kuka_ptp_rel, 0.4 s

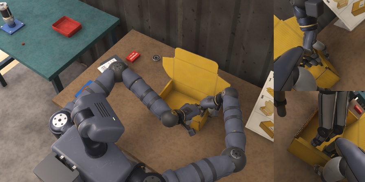R joints 82 30 -83 66 110 -74 -64, 604 -129 29, 1 -9 -100, -8 99 -10, 4, tips 15 40 122, 18 59 124, 3 59 124, -13 60 120, -29 59 109. L joints 97 2 -101 103 43 -84 100, 510 -116 89, 25 -2 -97, -96 14 -25, 68, tips 15 -6 125, 21 -88 125, 4 -88 125, -12 -89 121, -27 -90 109. Torso joints 559. Base. Camera -245 -552 1370, 44 46 -77, 64 -76 -9

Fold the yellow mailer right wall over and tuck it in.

R: PTP_REL {A1 1.45, A2 -1.55, A3 -1.91, A4 -0.36, A5 -2.54, A6 -1.04, A7 2.28}
R: GRIP(0.0)
L: PTP_REL {A1 -1.08, A2 -0.64, A3 -2.21, A4 -0.15, A5 -1.52, A6 0.81, A7 1.92}
L: GRIP(67.7)
